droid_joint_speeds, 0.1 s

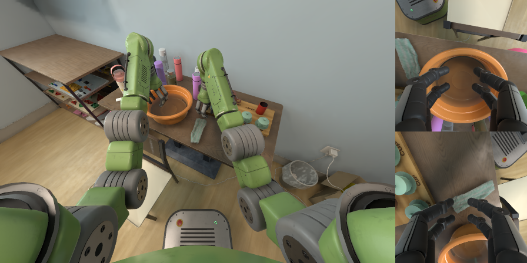R joints -17 30 71 14 115 154 -4, 595 -45 899, 0 0 -100, -71 70 0, 25, tips 19 -21 147, 18 20 146, -18 20 147, -18 -20 146. L joints 1 43 60 14 113 156 1, 645 211 929, 0 0 -100, 35 94 0, 45, tips 18 30 147, 18 -30 147, -18 -30 147, -18 30 147. Torso joints 547. Base. Head 0 53. Camera 109 0 1385, 60 0 -80, 0 -100 0

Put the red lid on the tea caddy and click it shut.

[0.00, 0.00, 0.00, 0.00, 0.00, 0.00, 0.00, 0.80, 0.000, 0.000, 0.000, 0.000, 0.000, 0.000, 0.000, 0.000, 0.000, 0.000, 0.000, 0.000, 0.29, -0.13, 0.15, -0.01, -0.07, 0.07, -0.01, 0.65, 0.000, 0.000, 0.000, 0.000, 0.000, 0.000, 0.000, 0.000, 0.000, 0.000, 0.000, 0.000, 0.000, 0.000, 0.000, 0.00, 0.00, 0.00]
